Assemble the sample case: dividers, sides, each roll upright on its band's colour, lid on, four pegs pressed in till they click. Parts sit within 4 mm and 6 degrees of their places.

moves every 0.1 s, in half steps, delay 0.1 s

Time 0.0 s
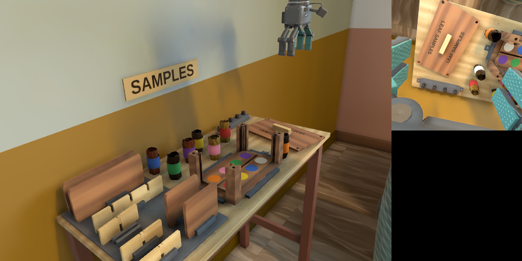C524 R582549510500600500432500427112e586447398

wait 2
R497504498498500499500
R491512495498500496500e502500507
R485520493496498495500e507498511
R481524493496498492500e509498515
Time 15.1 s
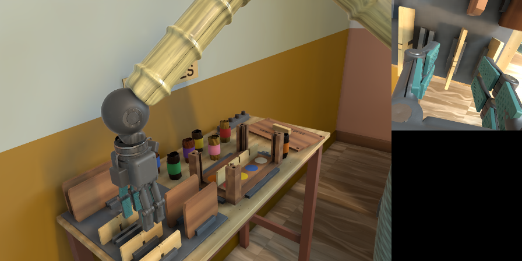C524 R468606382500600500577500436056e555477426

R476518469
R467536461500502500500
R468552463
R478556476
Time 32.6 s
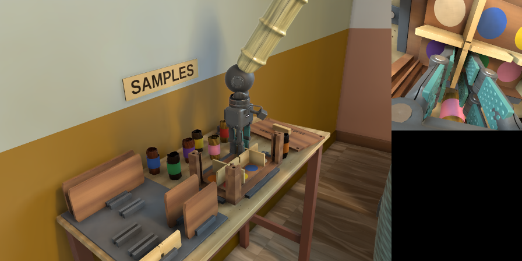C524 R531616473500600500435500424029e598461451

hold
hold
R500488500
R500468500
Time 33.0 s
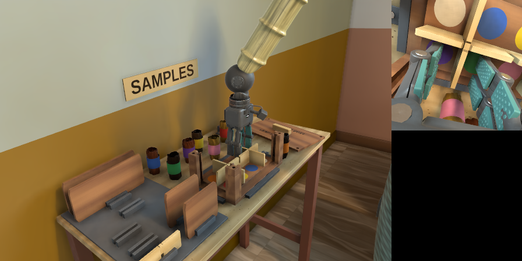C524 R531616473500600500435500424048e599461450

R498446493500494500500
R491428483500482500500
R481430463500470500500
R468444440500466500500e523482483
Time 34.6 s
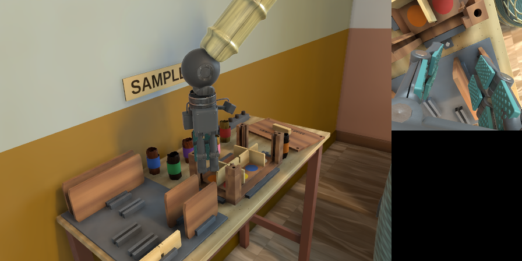C524 R502596417500600501518501402048e589457435

R454496409499462502500e453518482
R451498409499462502500e452520480
R454500409500462500500e449524478
R453500410500464500500
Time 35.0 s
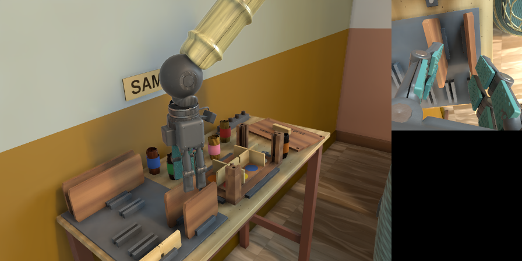C524 R491595395500600500548500412048e576461428

R455512412499464502500
R457530419499464502500
R466542436499468502500
R481548463499474502500
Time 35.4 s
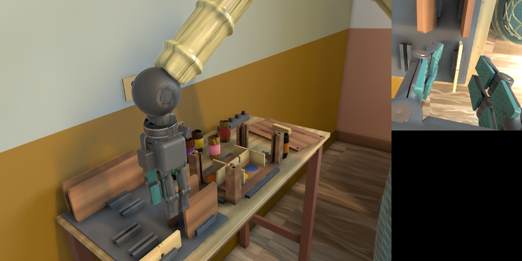C524 R482598378500600500567500426048e566466423

R494538485499482502500
R500518497
hold
hold
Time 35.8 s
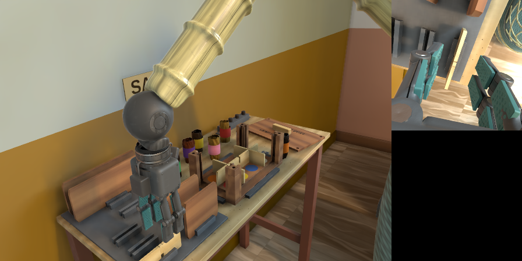C524 R480605373500600500577500436048e559471422

R502500501
hold
hold
R500500500
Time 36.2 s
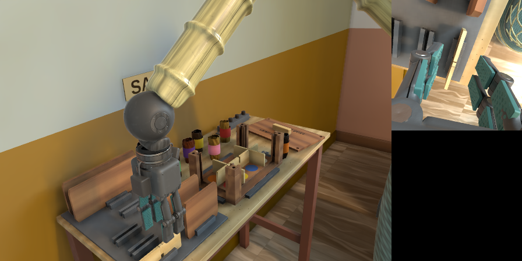C524 R480605373499600500577500436048e560471422

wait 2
R487508485500500500482
R473518469
R465538460501502498500e454534472
R465552463e448542470
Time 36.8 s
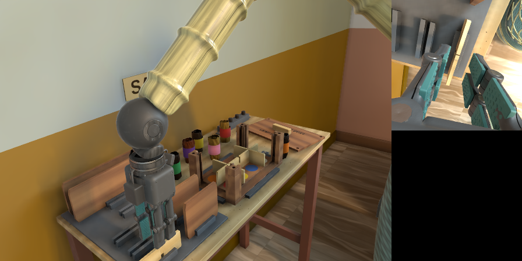C524 R476608369500600500577500436030e556473420

R477556474e457536474
R490548487
R498528496
hold
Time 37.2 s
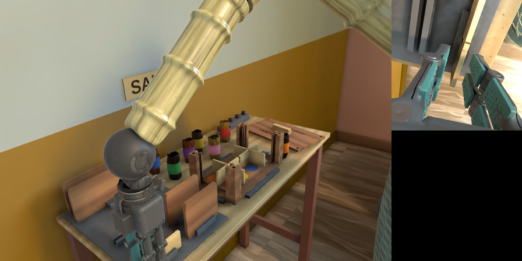C524 R472619364501600500576500435030e547481414

hold
hold
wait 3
R498498499
hold
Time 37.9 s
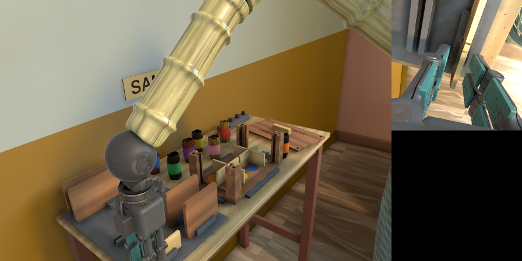C524 R472619364500600500576500435030e547481414

hold
hold
R501500498500500500470
hold
R500500500
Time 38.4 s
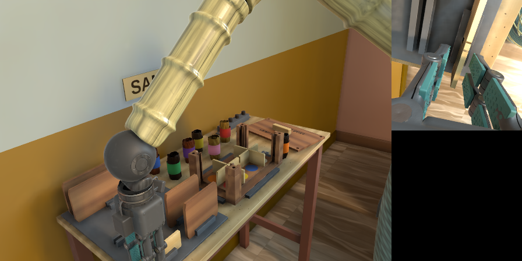C524 R472619364500600500576500435030e547481414

hold
hold
hold
R500488500
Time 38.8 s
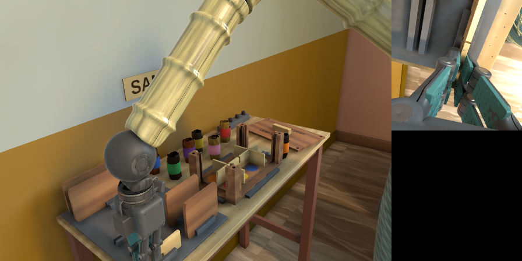C524 R472619364500600500576500435005e547481414

R500466500500502500500
R499438502500512500500
R500414503500524500500
R507404511500532500500
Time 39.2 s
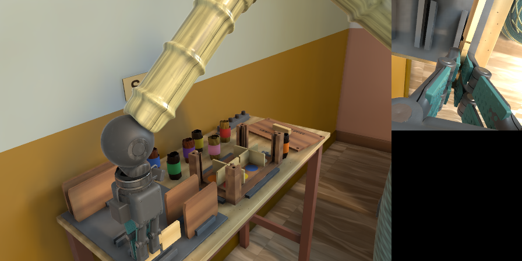C524 R472610365500600500572500431005e550478414

R513402525498536499500
R525414550498538499500e564450522
R538440572500538497500e567456531
R545466588501536498500e563464533
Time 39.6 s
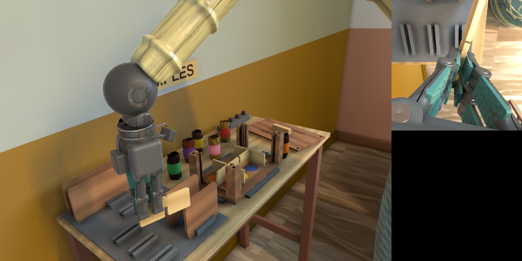C524 R477590374500600500548500412005e566463417

R548488595501536498500
R549500596500538500500
R551504598500538500500
R551504598501536498500
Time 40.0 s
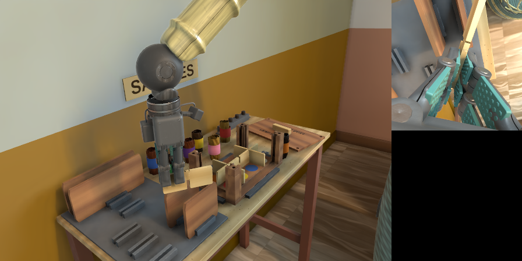C524 R487588395500600499522499403005e579457424

R551504598501536498500
R551506598501538498500e545486527
R550504599501538498500
R550504599501536498500
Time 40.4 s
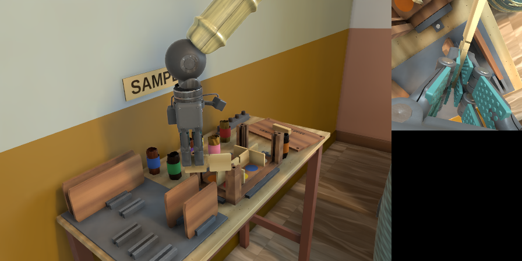C524 R497589413500600499498499400005e587455428

R549504596501536498500
R551504595501538498500
R549504596503538500500
R551506598503538500500e538496522
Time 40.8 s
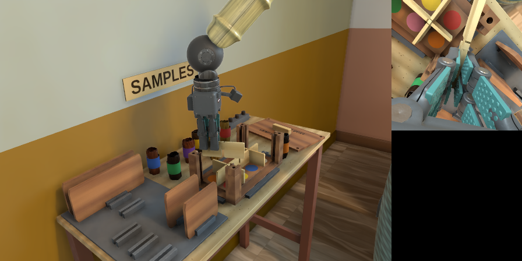C524 R509590437500600499467499406005e598452434

R549508596500536500500e535500527
R546518594500536500500e523504523
R542534586501536498500e505508519
R532546563501530498500
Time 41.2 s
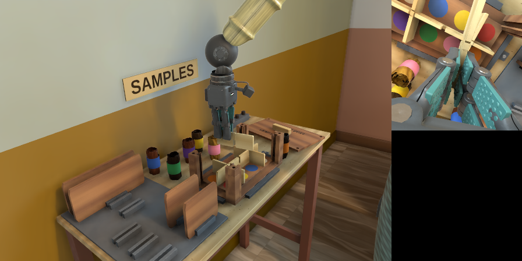C524 R519595457500600499443499418005e604453440

R516552532503520500500
R505542509503510500500
hold
R500502497
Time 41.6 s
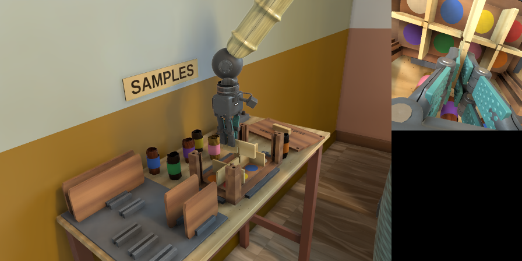C524 R521603462500600500435500424005e599455441

hold
hold
hold
hold
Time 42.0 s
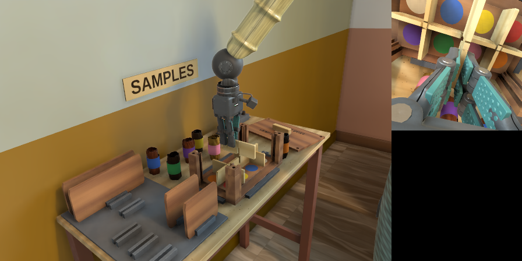C524 R521603461500600500435500424005e599455441

R498500499
hold
hold
hold
R501510498
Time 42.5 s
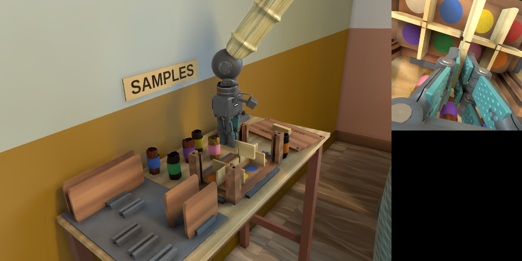C524 R521603461500600500435500424005e599456441

R501522498
R501528498
R500526500
R500524500
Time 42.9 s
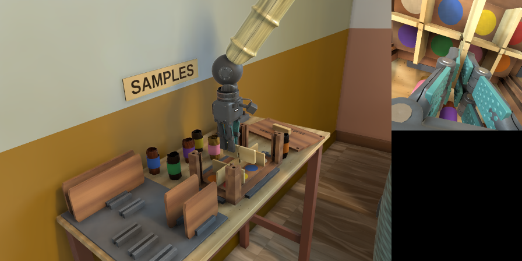C524 R521607461500600500435500424005e596457442

R500524500
R500526500
R500524500
R501522498
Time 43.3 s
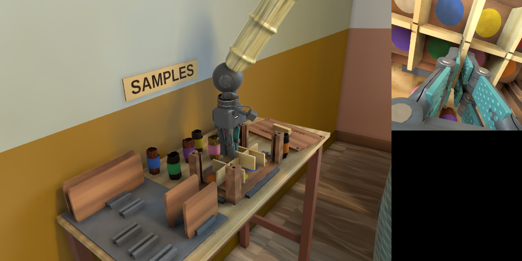C524 R521613461500600500435500424005e593459443

R501520498
R500512500
hold
hold
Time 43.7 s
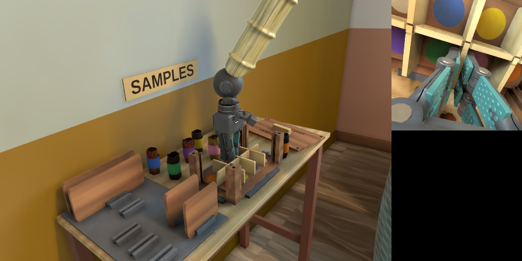C524 R521616461500600500435500424005e590461444

R500500500500500500540
R500500500500500500540
R500500500500500497540
R500500500500500497534
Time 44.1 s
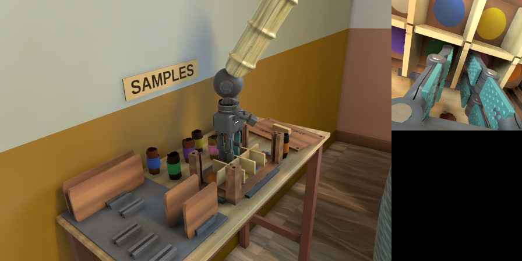C524 R521616461500600500435500424035e590461444

R498500499500500500500
hold
R501488498
R501468498
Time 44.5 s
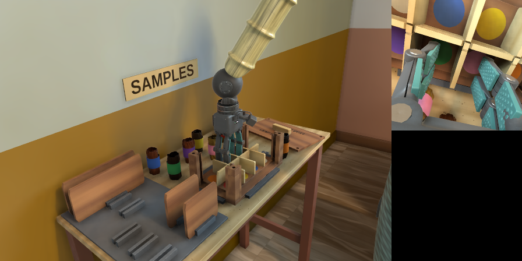C524 R521615461501600499435500424056e590461444

R498452496500494500500e537480498
R496448492500482500500
R489454484500470500500
R484462472500466500500
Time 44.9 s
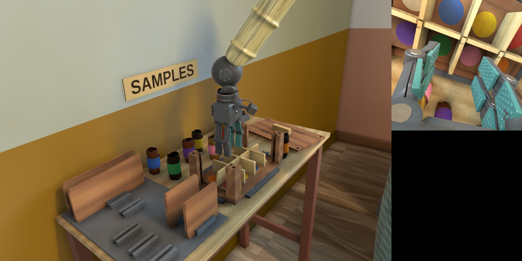C524 R521606460501600500442500418056e596458443

R478468463500464500500
R476476459500464500500
R475482458500464500500
R473486456499464502500
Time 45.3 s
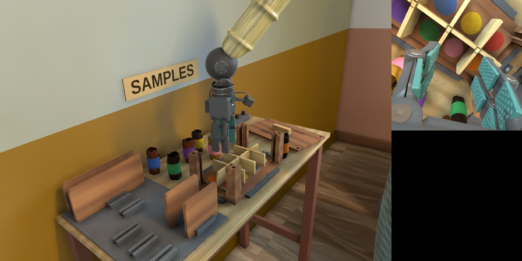C524 R515600451501600500469500405056e599456443

R471488455499464502500
R471490455500464500500
R471492455500464500500e489510511
R471492455500464500500
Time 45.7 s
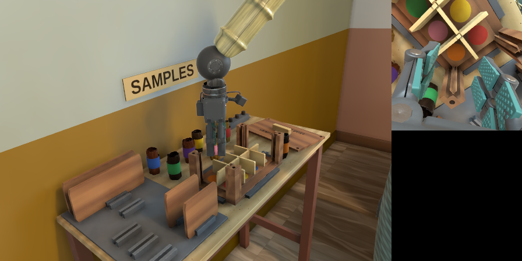C524 R510598443500600500493500400056e598457443

R473492456497464500500
R474492455497464500500
R474492455500466500500
R473492454500466500500
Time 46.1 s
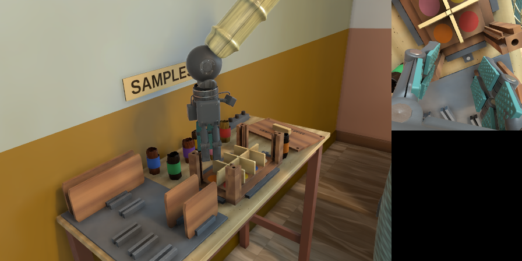C524 R505596433500600500519500402056e595459446

R473492454500464500500
R473492456499464502500
R473492456499464502500
R473492454500464500500e478518508
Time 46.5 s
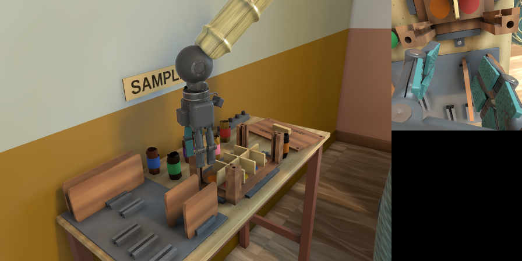C524 R499594424500600500544500410056e591461445

R473494454500464500500
R471492455500464500500
R475492458500466500500
R476494459499468502500
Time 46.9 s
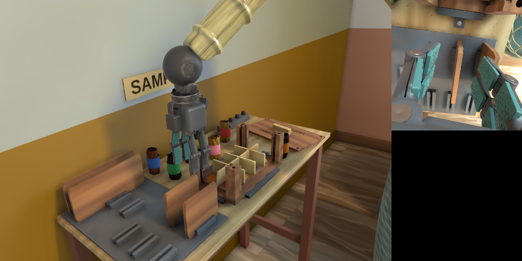C524 R492592413501600500569500428056e585465446

R482496471499478502500
R493498487500490500500
hold
hold
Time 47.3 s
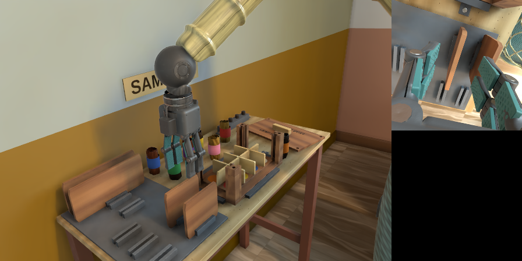C524 R490592409500600500576500435056e582466446

R500500500
hold
R498502499500500500474
R493514492
R490530487
R488548486
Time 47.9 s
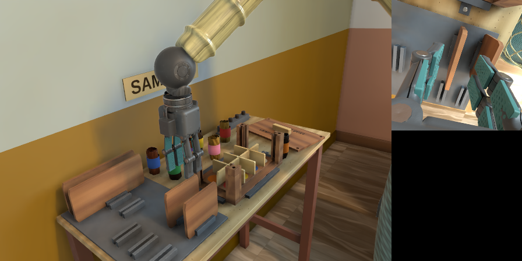C524 R489593408500600500576500435035e581467445

R491556488
R495552494e470524502
R498540496499500502500e479520507
R501522498e490508503
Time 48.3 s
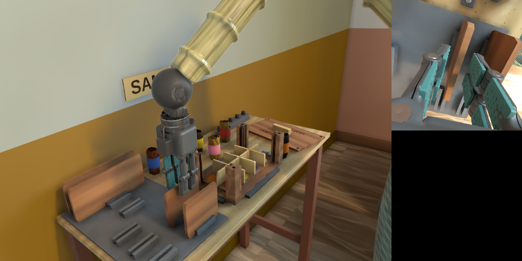C524 R487604406501600500576500435030e574471444

R501506498
hold
hold
hold
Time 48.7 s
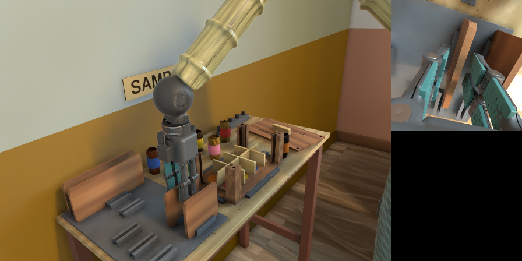C524 R488607406500600500576500435030e572472444

hold
R500500500500500500477
hold
hold
hold
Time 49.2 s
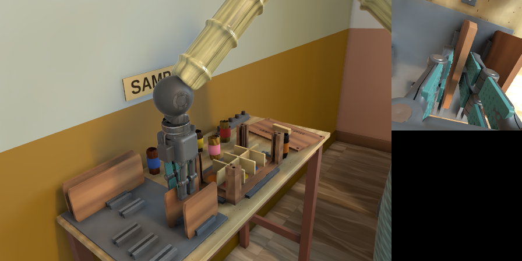C524 R487607406500600500576500435008e572472444

R500488500
R500472500500502500500
R500460500500510500497
R502458501500524500504
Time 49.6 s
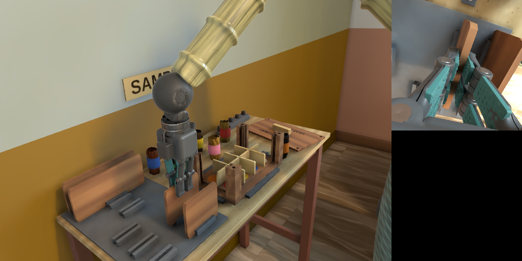C524 R487604406500600500576500435008e574471444

R505458504500534500500
R507460508500536500500
R509464512500536500500
R511466516498536499500
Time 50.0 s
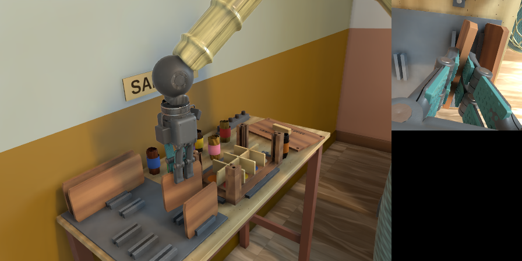C524 R488595407500600500560500420008e579465440

R514468518498536499500
R515468519501538498500e529476485
R517472521501538498500e528476484
R517474523500536500500
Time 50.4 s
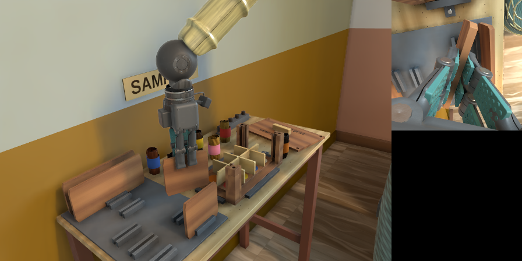C524 R492588411500600500532500405008e586458436

R519476525500536500500
R520476526501536498500
R519478525501536498500
R519480525500536500500
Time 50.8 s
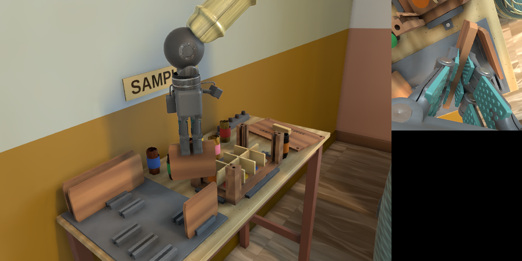C524 R495583416500600499509499400008e591454433

R520480526500536500500
R521480529501536498500
R521482529501536498500
R522484527500536500500e524484486
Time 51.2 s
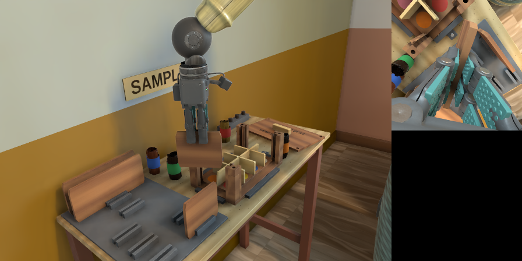C524 R499579422500600500482500402008e596450428

R522484527500538500500e524486486
R522484530500538500500
R522490530501536498500
R521494529501536498500
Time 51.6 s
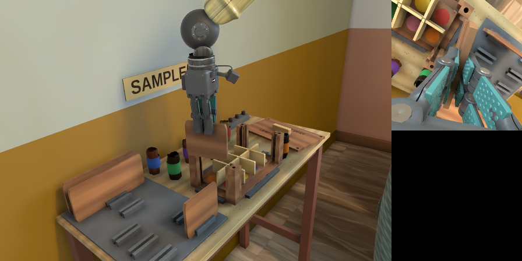C524 R505575429500600499453499412008e602446424

R517506523501530498500
R512522514500522500500
R505524504500512500500
R500514500
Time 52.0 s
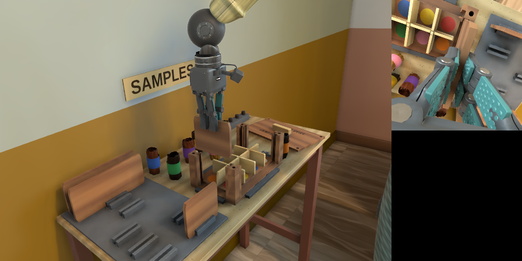C524 R508577433500600500437500422008e602446421

hold
R500498500502500501500
hold
hold
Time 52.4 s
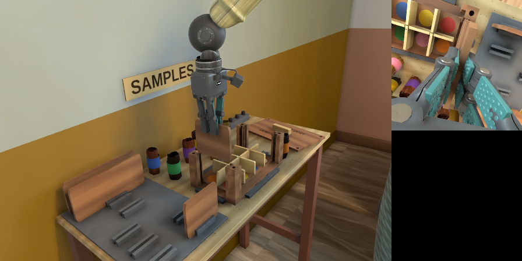C524 R508579433500600500435500424008e601446421

R500508500499500502500
R502516501
R502520501
R501520498
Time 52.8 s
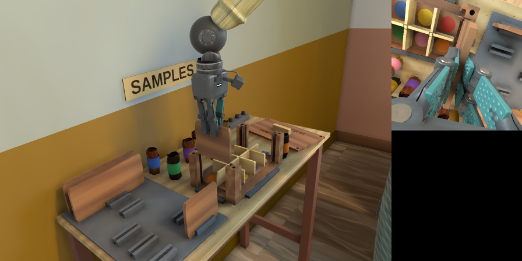C524 R508581433499600500435499424008e600446421

R501522498
R500528500
R500542500
R500554500
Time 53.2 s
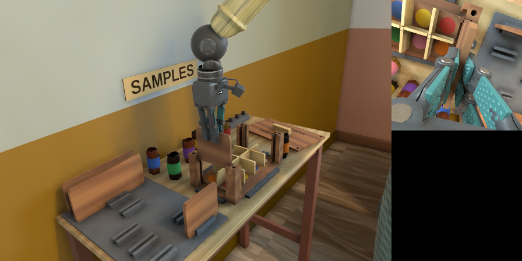C524 R508587433499600500435499424008e596448422

R500560500
R500560500500500500500e462524516
R500554500
R500544500
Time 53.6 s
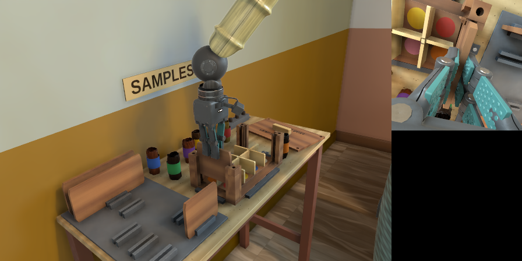C524 R508599433500600499435499424008e588453425

R501530498
R501520498
hold
R500502500
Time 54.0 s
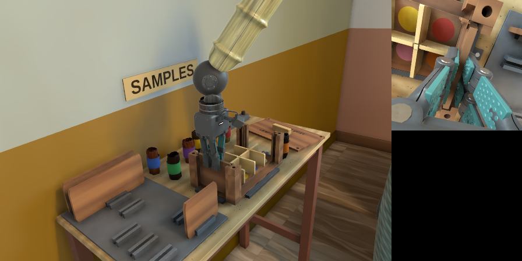C524 R508606433500600499435499424008e584455425

hold
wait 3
R500500500500500500540
R500500500500500500540
R500500500500500500540
